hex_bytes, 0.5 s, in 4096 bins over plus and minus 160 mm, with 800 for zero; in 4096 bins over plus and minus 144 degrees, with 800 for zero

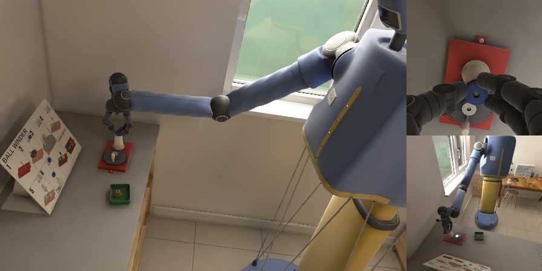R -247 1109 1405, 0 100 0, 100 0 8, 15, tips 0 -20 176, 15 12 176, -15 23 179. Base. Camera 1237, 9 61 79, 99 -14 0

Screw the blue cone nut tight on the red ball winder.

7F881A78B80F8067F6A9B8007058068009828228008F87F97FF801801
